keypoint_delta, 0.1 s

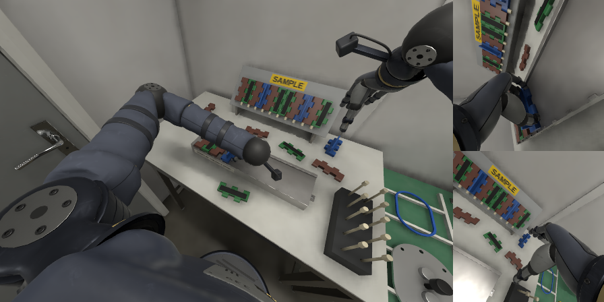R 319 250 340, 0 100 0, 48 0 88, 96, tips 15 -12 123, 21 106 124, 4 106 125, -13 107 122, -28 104 102. L 49 469 388, -48 83 29, -53 -1 -84, 41, tips 15 -8 124, 15 -83 126, 6 -45 63, -10 -43 56, -22 -42 51. Base. Head 29 50. Camera 523, 0 76 65, 100 0 0

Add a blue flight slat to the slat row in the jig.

R500500501 L495502503508500515492498489t501482498i501516498m500500500r500501500l500500500 B500500500
